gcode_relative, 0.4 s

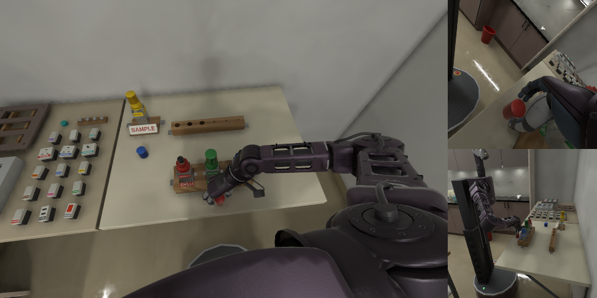R 313 -76 41, 0 0 -100, 0 100 0, 42, tips 12 12 105, 20 66 105, 5 67 105, -8 33 55, -18 32 50. Base. Head -19 58. Camera 116 -25 657, 51 -17 -84, -32 -95 0

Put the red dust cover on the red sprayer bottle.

G91 G1 X-0.1 Y0.2 Z-6.3 A0.0 B0.0 C0.0 S30.3
M100 (thumb) 0.1 4.8 0.0
M100 (index) 0.0 -6.7 0.1
M100 (middle) 0.0 -5.4 0.1
